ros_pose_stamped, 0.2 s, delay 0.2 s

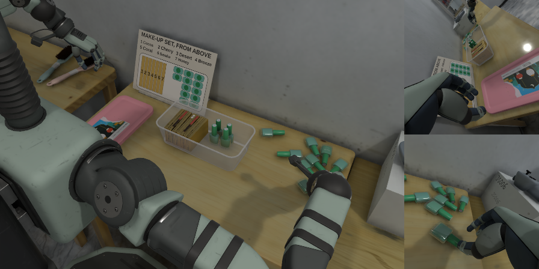R 464 -452 52, 18 32 -93, 88 -48 0, 12, tips 12 22 104, 12 57 105, 5 37 62, -8 34 55. L 399 281 175, 1 0 -100, -47 88 -1, 23, tips 12 -22 104, 18 -57 105, 4 -57 106, -11 -57 102. Base. Camera -146 -520 795, 57 41 -71, 57 -82 -1
right_pose: {position: {x: 0.4638, y: -0.4516, z: 0.0521}, orientation: {x: -0.845, y: -0.500, z: -0.163, w: 0.096}}
right_gripper: {position: 0.0124}
right_thumb: {thumb_x: 0.0122, thumb_y: 0.0221, thumb_z: 0.1043}
right_index: {index_x: 0.0123, index_y: 0.0575, index_z: 0.1053}
right_middle: {middle_x: 0.0054, middle_y: 0.0367, middle_z: 0.0620}
right_ring: {ring_x: -0.0083, ring_y: 0.0340, ring_z: 0.0550}
left_pose: {position: {x: 0.3986, y: 0.2810, z: 0.1746}, orientation: {x: -0.242, y: 0.970, z: -0.003, w: 0.004}}
left_gripper: {position: 0.0226}
left_thumb: {thumb_x: 0.0122, thumb_y: -0.0217, thumb_z: 0.1042}
left_index: {index_x: 0.0177, index_y: -0.0567, index_z: 0.1051}
left_middle: {middle_x: 0.0037, middle_y: -0.0570, middle_z: 0.1057}
left_ring: {ring_x: -0.0107, ring_y: -0.0568, ring_z: 0.1023}
base: {forward: 0.0000, left: 0.0000, turn_left: 0.000}

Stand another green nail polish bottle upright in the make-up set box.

right_pose: {position: {x: 0.4644, y: -0.4522, z: 0.0363}, orientation: {x: -0.845, y: -0.501, z: -0.162, w: 0.095}}
right_thumb: {thumb_x: 0.0115, thumb_y: 0.0215, thumb_z: 0.1043}
right_index: {index_x: 0.0121, index_y: 0.0575, index_z: 0.1053}
right_middle: {middle_x: 0.0053, middle_y: 0.0367, middle_z: 0.0622}
right_ring: {ring_x: -0.0083, ring_y: 0.0340, ring_z: 0.0544}
left_pose: {position: {x: 0.3984, y: 0.2809, z: 0.1748}, orientation: {x: -0.242, y: 0.970, z: -0.004, w: 0.004}}
left_gripper: {position: 0.0232}
left_thumb: {thumb_x: 0.0125, thumb_y: -0.0210, thumb_z: 0.1042}
left_index: {index_x: 0.0177, index_y: -0.0567, index_z: 0.1052}
left_ring: {ring_x: -0.0107, ring_y: -0.0563, ring_z: 0.1023}
